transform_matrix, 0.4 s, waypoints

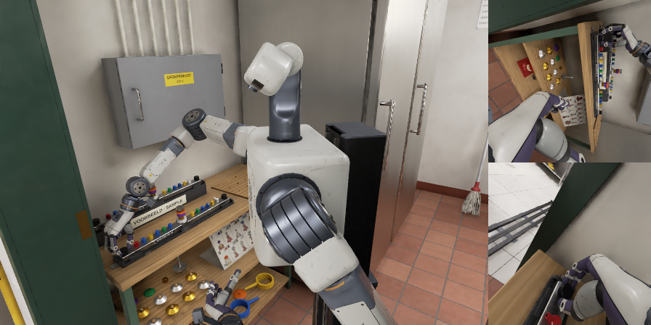R 569 -241 50, 0 -1 -100, 66 75 -1, 23, tips 15 26 125, 24 64 126, 6 64 125, -10 41 57, -22 41 52. L 215 -46 53, -29 -92 26, -64 38 66, 96, tips 15 12 123, 21 -106 124, 4 -106 125, -13 -107 122, -28 -104 102. Base. Camera 176 641 662, -5 -94 -34, -100 7 -4
right matrix: -0.750 0.662 0.001 0.569 0.661 0.750 -0.009 -0.241 -0.007 -0.006 -1.000 0.050; gripper: 0.023; thumb: 0.015 0.026 0.125; index: 0.024 0.064 0.126; middle: 0.006 0.064 0.125; ring: -0.010 0.041 0.057; little: -0.022 0.041 0.052
left matrix: 0.710 -0.643 -0.287 0.215 -0.026 0.383 -0.923 -0.046 0.704 0.663 0.256 0.053; gripper: 0.096; thumb: 0.015 0.012 0.123; index: 0.021 -0.106 0.124; middle: 0.004 -0.106 0.125; ring: -0.013 -0.107 0.122; little: -0.028 -0.104 0.102
base: 0.000 0.000 0.000

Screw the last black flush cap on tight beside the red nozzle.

right matrix: -0.983 0.184 -0.001 0.568 0.184 0.983 -0.003 -0.242 0.000 -0.003 -1.000 0.049; gripper: 0.027; thumb: 0.015 0.025 0.125; index: 0.024 0.067 0.126; middle: 0.006 0.068 0.125; ring: -0.010 0.041 0.060; little: -0.022 0.041 0.055
left matrix: 0.710 -0.643 -0.287 0.215 -0.026 0.383 -0.923 -0.046 0.703 0.663 0.255 0.053
